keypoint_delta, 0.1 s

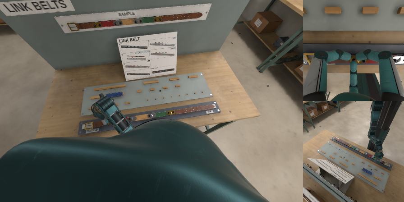R -276 698 248, 0 100 0, 94 0 -35, 15, tips 0 -16 136, 13 8 136, -13 8 136. Base. Head 19 62. Camera 743, 0 89 46, 100 0 0

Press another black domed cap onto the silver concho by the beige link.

R492499544496500502504500499t500500500i500500500m500500500 B500500500 E499500
